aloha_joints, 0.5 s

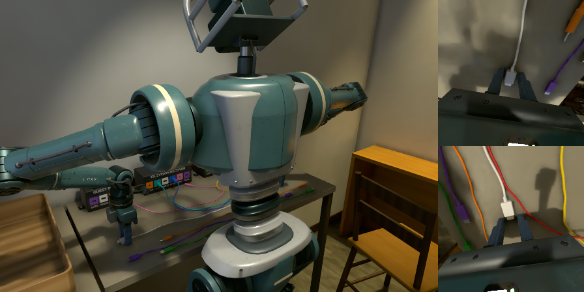R joints 76 87 -117 113 -110 54 -62, 290 -424 13, 0 0 -100, 100 9 0, 28. L joints 62 62 -104 125 -125 68 -17, 291 240 12, 0 0 -100, -100 -1 0, 31. Torso joints 448. Base. Camera -525 467 609, 77 -54 -34, -58 -82 1
[1.082, 1.088, -1.812, 2.189, -2.186, 1.190, -0.303, 0.29, 1.334, 1.514, -2.050, 1.978, -1.917, 0.934, -1.082, 0.25, 0.448, 0.000, 0.000, 0.000]

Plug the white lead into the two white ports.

[1.081, 1.087, -1.813, 2.187, -2.188, 1.189, -0.302, 0.29, 1.311, 1.468, -2.044, 2.047, -1.988, 0.954, -0.944, 0.25, 0.448, 0.000, 0.000, 0.000]
